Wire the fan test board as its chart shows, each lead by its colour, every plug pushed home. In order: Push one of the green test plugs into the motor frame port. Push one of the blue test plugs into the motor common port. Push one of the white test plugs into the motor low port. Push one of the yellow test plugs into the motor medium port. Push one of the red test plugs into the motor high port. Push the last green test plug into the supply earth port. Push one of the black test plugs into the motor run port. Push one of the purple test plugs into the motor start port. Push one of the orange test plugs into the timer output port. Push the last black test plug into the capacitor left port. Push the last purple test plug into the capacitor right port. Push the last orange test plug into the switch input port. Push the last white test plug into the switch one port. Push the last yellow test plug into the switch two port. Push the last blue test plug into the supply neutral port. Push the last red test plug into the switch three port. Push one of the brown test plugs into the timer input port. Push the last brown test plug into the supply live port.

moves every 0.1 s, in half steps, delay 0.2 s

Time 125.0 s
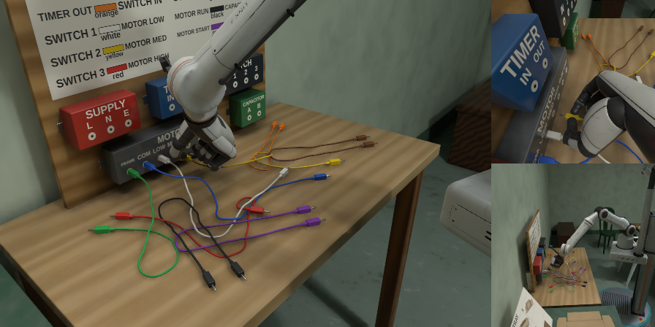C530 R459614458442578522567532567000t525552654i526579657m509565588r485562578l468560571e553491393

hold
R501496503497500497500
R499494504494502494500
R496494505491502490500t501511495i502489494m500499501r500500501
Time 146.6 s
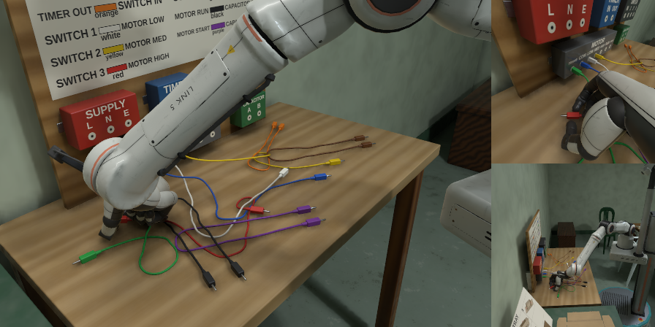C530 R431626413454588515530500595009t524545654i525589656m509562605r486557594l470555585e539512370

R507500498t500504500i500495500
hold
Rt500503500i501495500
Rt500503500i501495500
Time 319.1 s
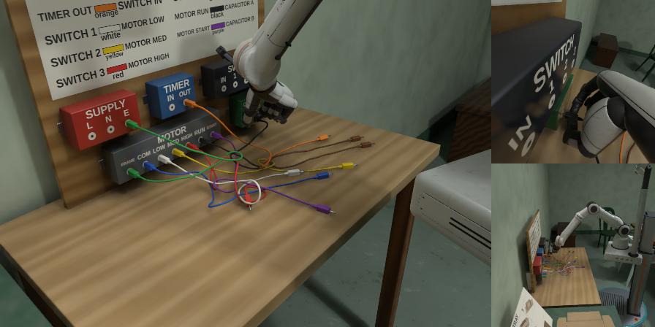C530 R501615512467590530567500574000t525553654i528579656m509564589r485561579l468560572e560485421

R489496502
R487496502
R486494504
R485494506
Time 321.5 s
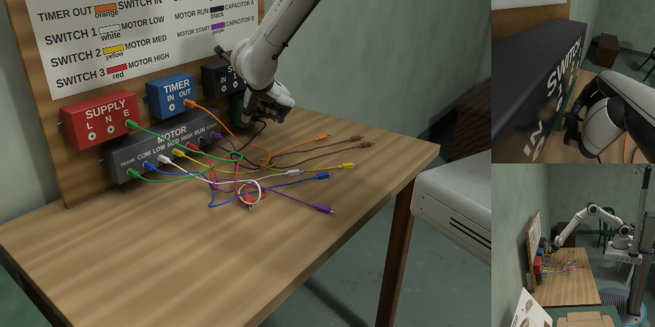C530 R499615514466589530567500575000t523551654i526581657m509564589r485561579l468560572e559487422

Rt501496500i499504500m500500501r500500501
R503496499t501493500i499507499m500499507r500499502l500500504
R506490496t501495501i499506500m500497510r500497509l501498505
R509484493m500498511r500498505l502496508
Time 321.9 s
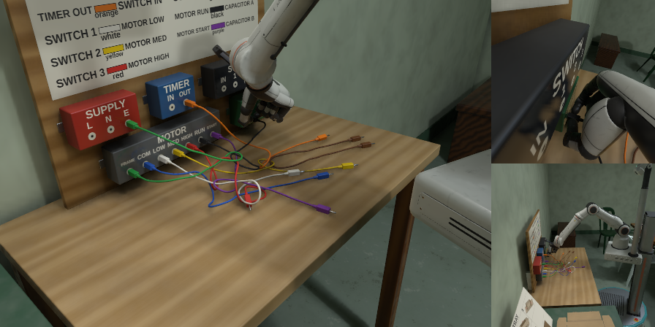C530 R499615514467590530567500575007t524547654i525586656m509563591r485561580l468560573e559487422

R517476487m500500508r500498509l501498505
R524474481i500499500m500500503r500499507l500500504
R527474478i500499500m500500503r500499506l501500502
R526478479m500500503l501500502
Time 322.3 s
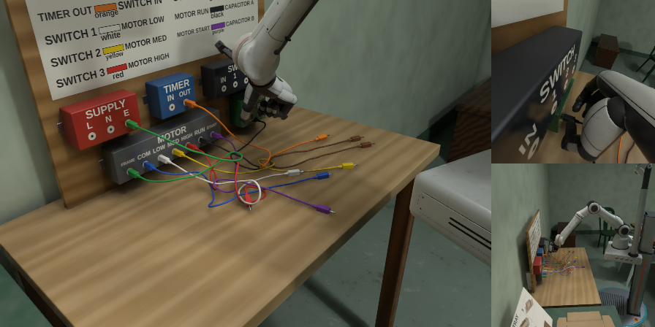C530 R502610512467589530566500575010t524544655i525590657m509561602r486557591l469557581e562482420

R517488487m500501503
Rl500499502
hold
Rl501499501
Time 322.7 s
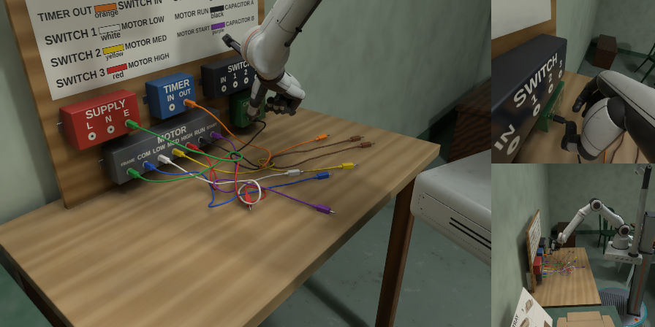C530 R505608509467589530566500575010t524544655i525589657m509562605r486557593l469556583e564478418

R503496499500498500500l501500501
R501494496497492501500
R501490492497484503500
R501486490497478503500
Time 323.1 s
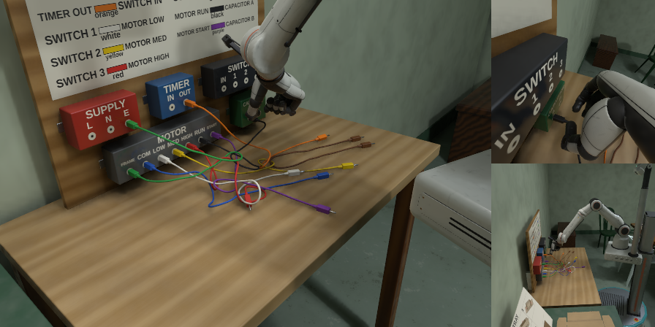C530 R505608508466590528564501576010t524544655i525589657m509562605r486557594l470556584e565477418

R503484486495472502500
R501482484494468504500
R500482481492464506500
R502480482492464506500
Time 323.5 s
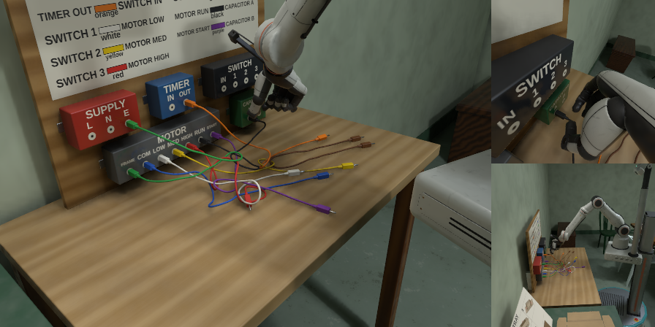C530 R504605505460590517548504588010t524544655i525589657m509562605r486557594l470556585e571472416

R502478482494464506500
R503480480494464506500
R505480479492464506500
R505478479492462506500
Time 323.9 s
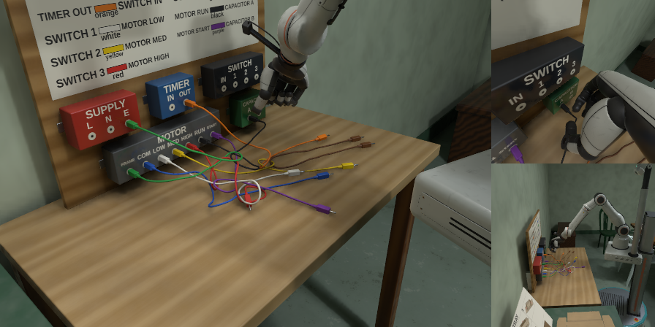C530 R504601499454589498519511598010t524544655i525589657m509562605r486557594l470556585e579467416

R505478480494464506500
R507480479494464504500
R505480479494462504500
R505480479494462504500
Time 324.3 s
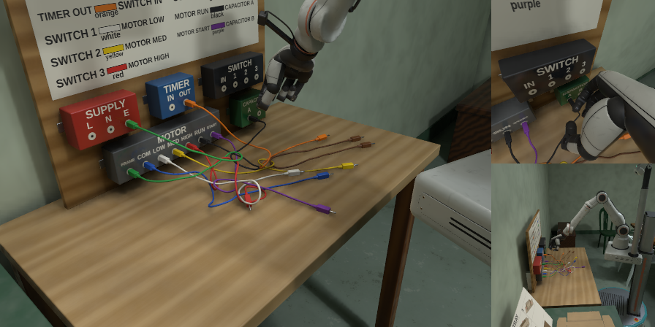C530 R504596493454587482491516598010t524544655i525589657m509562605r486557594l470556585e585463416

R505482480494464504500
R505482480494464506500
R503482480494462506500
R503482480494464504500
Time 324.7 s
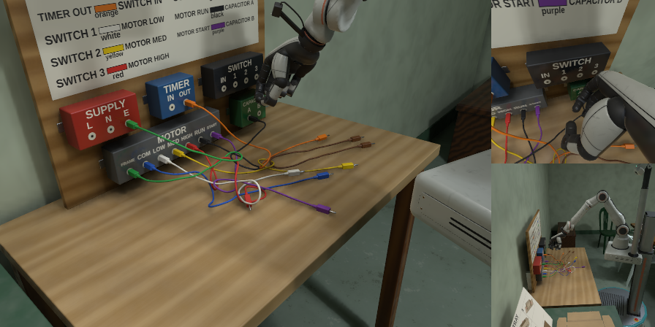C530 R505593488459585468467519593010t524544655i525589657m509562605r486557594l470556585e589463418

R504482476496462505500
R507482473496462505500
R508484471496464507500
R511486468496464507500
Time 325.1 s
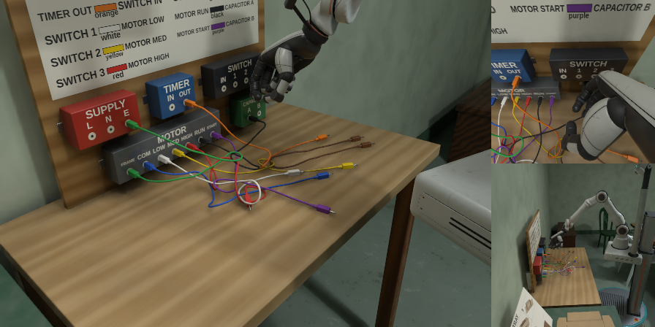C530 R507590482467583455443520579010t524544655i525589657m509562605r486557594l470556585e591464420

R514486465496462505500
R517486462498462506500
R519488458498462506500
R519492456496464505500
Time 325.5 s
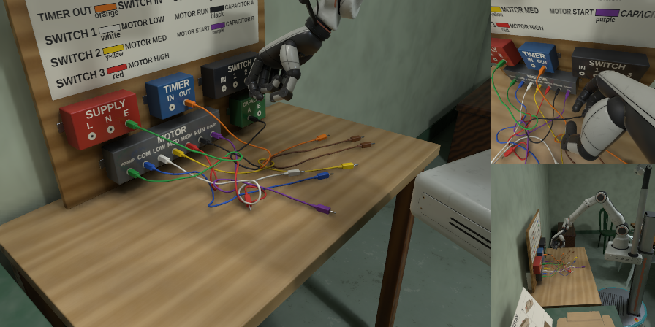C530 R510587474478582446422518560010t524544655i525589657m509562605r486557594l470556585e592465422

R519494456497462503500
R518496455499462504500
R518500455498462506500
R518504455498462506500
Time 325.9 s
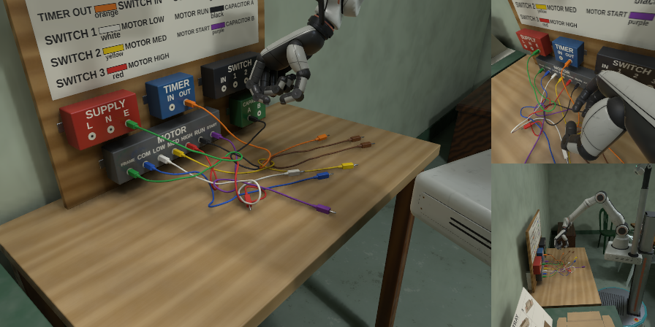C530 R515586464491581442408516536010t524544655i525589657m509562605r486557594l470556585e591466423

R515506457498462506500
R513508456499462504500
R515512457499464504500
R515514457498464506500
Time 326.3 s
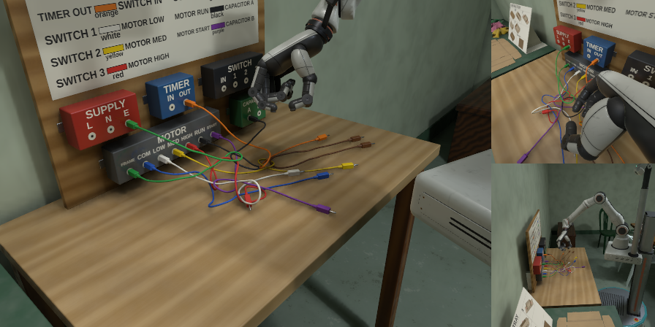C530 R519587455504581441401512509010t524544655i525589657m509562605r486557594l470556585e589468425

R515514457500462506500
R515518457501462504500
R513518456501464504500
R512520458501464504500
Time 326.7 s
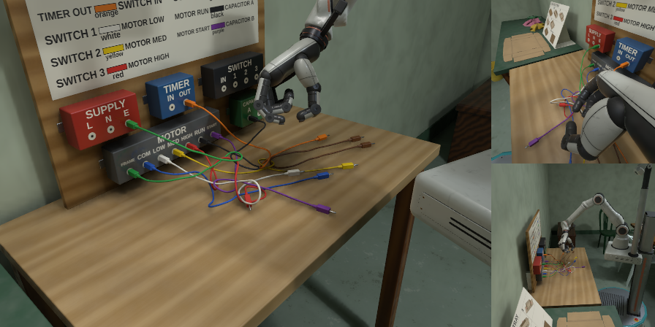C530 R523590446517582445402508482010t524544655i525589657m509562605r486557594l470556585e586470426

R514524460501462504500
R513528462500462506500
R511530463500464506500
R511534463501464504500
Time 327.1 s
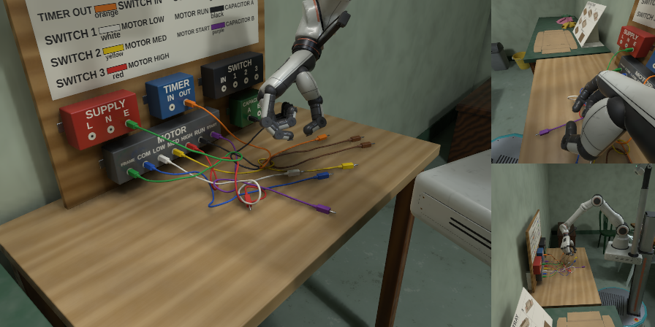C530 R527596438528583452410504456010t524544655i525589657m509562605r486557594l470556585e581473427

R510538465502462505500
R507540467502464505500
R506542470502466505500
R505544474502468505500
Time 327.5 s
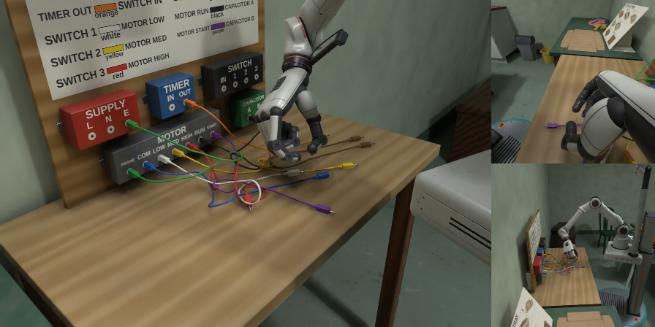C530 R529605430537585463428501431010t524544655i525589657m509562605r486557594l470556585e574478427

R503540478501470504500
R502532482501476504500
R502524488501484503500
R502512494501492503500
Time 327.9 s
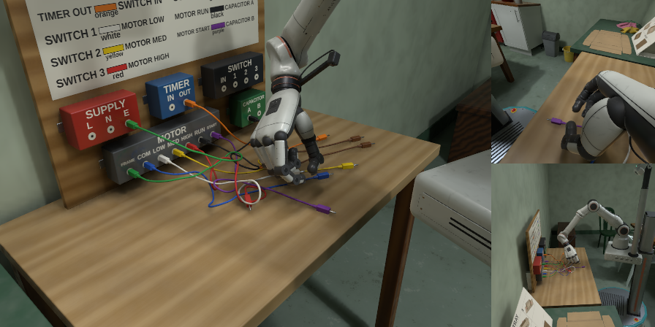C530 R530614427541587472444500417010t524544655i525589657m509562605r486557594l470556585e567483427

hold
hold
R515506488
R527516478500498500500
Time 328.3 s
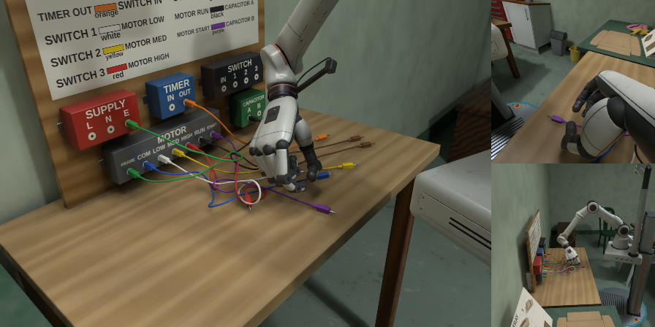C530 R530615427541587473446500416010t524544655i525589657m509562605r486557594l470556585e566484427

R530522474
R525526477
R519530481
R515530488
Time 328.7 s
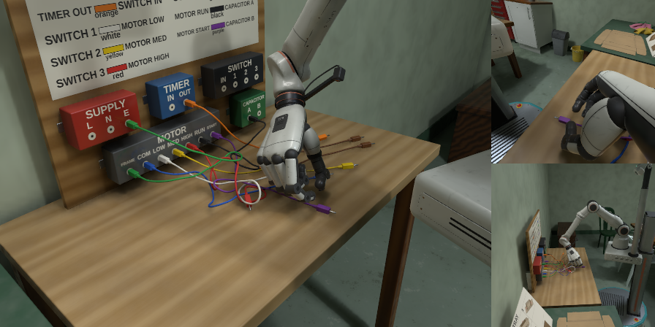C530 R535620422542587473446500416010t524544655i525589657m509562605r486557594l470556585e566484426

R508524494
R505520498
R503512497
R503506499
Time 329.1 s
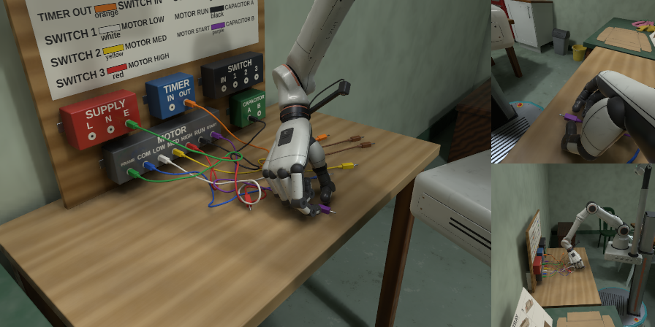C530 R537626420542587473446500416010t524544655i525589657m509562605r486557594l470556585e565487428

hold
hold
Rt499502500i500497500
Rt499504500i500495500
hold
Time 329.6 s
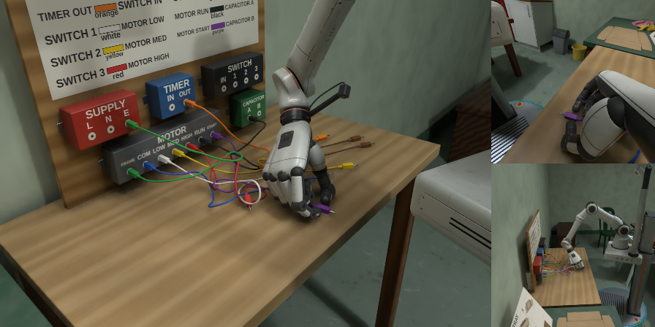C530 R536626420542587473446500416010t525544654i525589656m509562605r486557594l470556585e565487428

Rt499504500i500496500
Ri500496500
Ri500496500
Rt499503500i500496500
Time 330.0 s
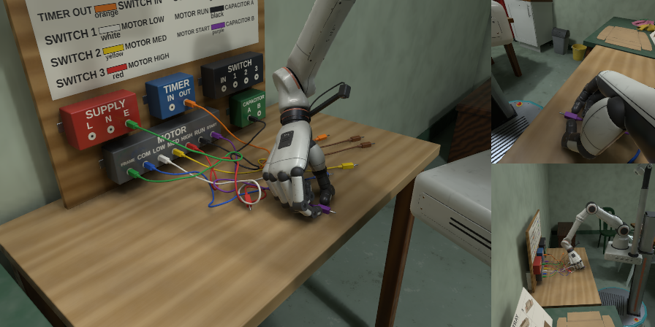C530 R536626420542587473446500416003t525548654i525583656m509562605r486557594l470556585e565487428

Rt499503501i500496501
Rt499499500i500500501
Rt500506497i501494496m500500498r500500498l500500498
Rt501514493i503487492m500499495r500500496l501500496
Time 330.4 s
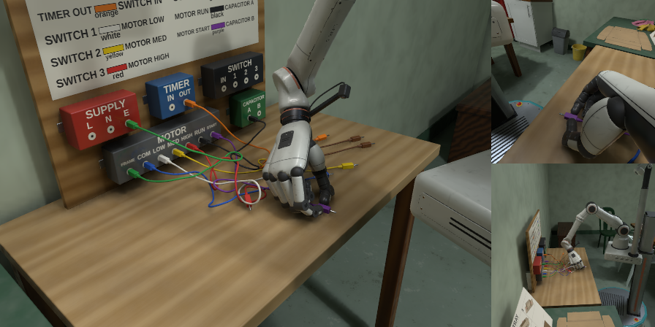C530 R536626420541587473446500416000t525550655i526580657m509562605r486557594l470556585e565487428

Rt502520491i504482489r500500496
Rm500500495r500500496l501501496
Rt502520491i504481490m500500495r500500496l501501496
Ri504481489r500501496
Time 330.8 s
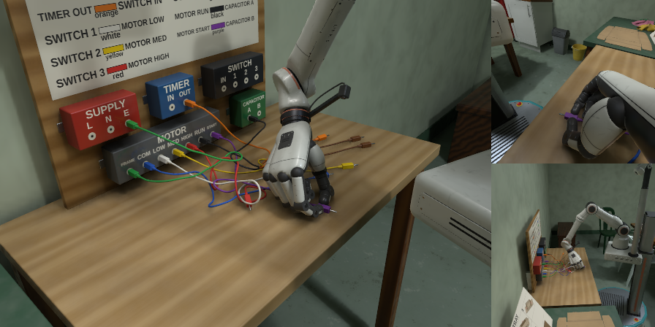C530 R536626420542587473446500416000t525551653i526579656m509561599r486557588l470557579e565487428

Rm500500496r500501496l500501497
Rm500500496r500501496l500501497
hold
Rm500501496r500501497l500501497
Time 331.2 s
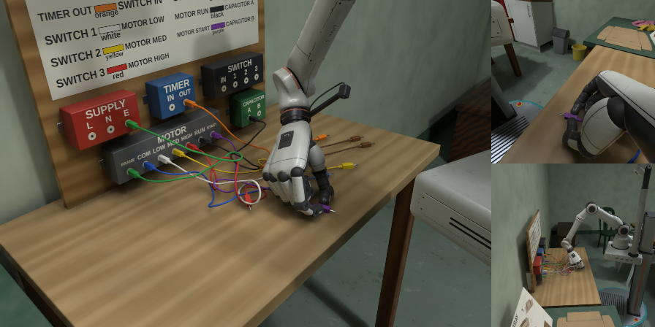C530 R536626420541587473446500416000t525551654i526579656m509561594r486558584l469558576e565487428

hold
Rm500501497r499502498l500501498
R503498497m500502498
R503492497
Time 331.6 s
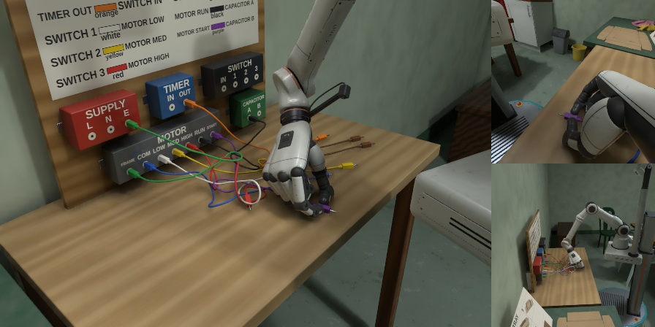C530 R536626420541587473446500416000t525551654i526579656m509563590r486559580l469559573e565487428

R503484499t502518491i504483489r500502499
R503474499t502514494i503486493m500501499r500502498l500501499
R503470499500502500500t501509496i502490495m500501498l500501498
R503470503498510499500t501508497i502491496m500500499l500500499
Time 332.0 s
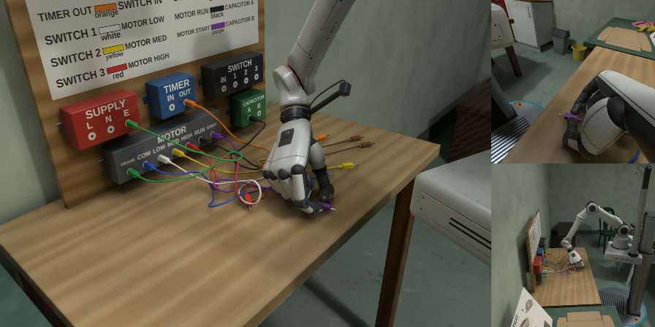C530 R537623420541587473446500416000t525551654i526579656m509564588r486561579l469560572e566485427

R504470508497518497500l501500500
R506468513493526496500m500499501
R507464515492530497500t501509496i501491495l501500501
R508464520492532497500m500500501
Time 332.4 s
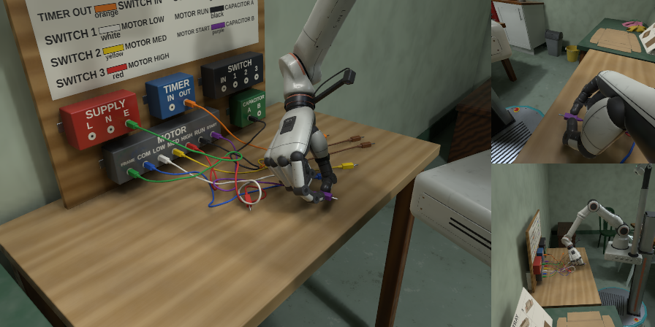C530 R537617421539586466436499423000t525551654i527579657m509564588r486561579l469560571e570481427

R507464522491534495500t501512494i502489493
R508468526491536495500t502514494i503487492
R507470528491536495500t502516493i503485491
R505474529493534496500t502518491i503483489
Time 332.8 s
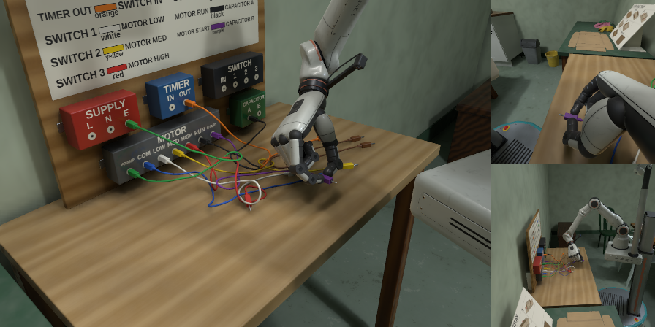C530 R537609425531582452418497442000t525551654i526579657m509564588r486562579l469560572e578477430

R505478529493534496500t503520490i504481488
R506478532491536495500t503517491i502482489
R505480535493534496500t502514493i499485491
R502482537493534496500t503516492i502483490
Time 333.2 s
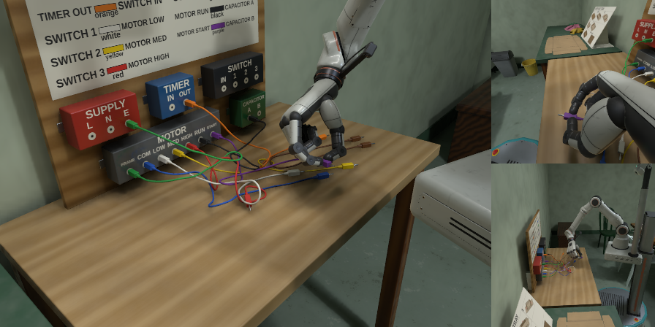C530 R537604431520578440406498466000t524552654i527579657m509564589r486562579l469560572e585475432

R502484537493536496500t504518491i504482489
R504484537493536496500t504519490i504481488
R504484537492534497500t503517492i501483489
R502486537492534497500t504520490i504481488
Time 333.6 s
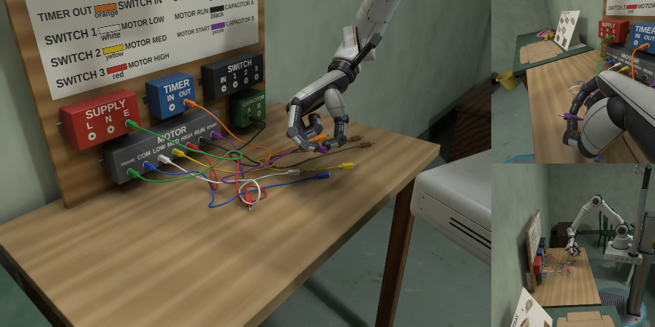C530 R536600440504573432400501495000t525551654i526579657m509564589r486562579l469560572e592474433

R501486539493536496500
R501486539493536496500t503517491i503483489
R504488537493534496500t504519490i503481488
R504492537493536496500
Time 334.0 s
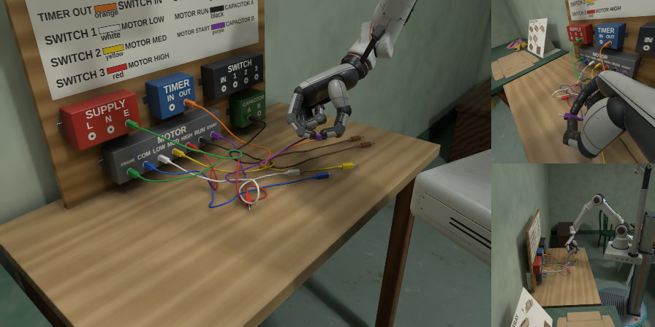C530 R535597448490569428402504518000t525552654i528579657m509564589r486562579l469560572e597472434

R501492539494536494500
R500492538494536494500
R500492536495534496500
R500494536495534496500
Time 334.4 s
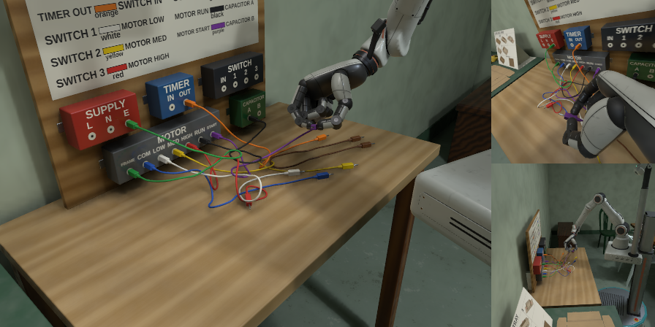C530 R534596456473565429411511543000t525551654i526579657m509564589r486562579l469560572e601470433

R500496538494536494500
R498498537494536494500
R496498537496536494500
R496500537496536494500
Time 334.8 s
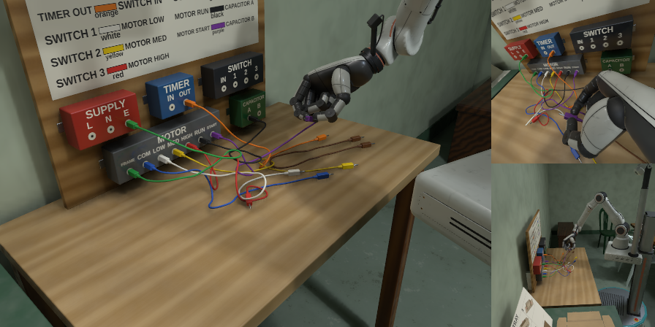C530 R533595465458563435426517564000t525551654i526579657m509564589r486562579l469560572e603468431

R494500536496536494500
R494500536494536492500
R491502537494534492500
R489502537496534492500
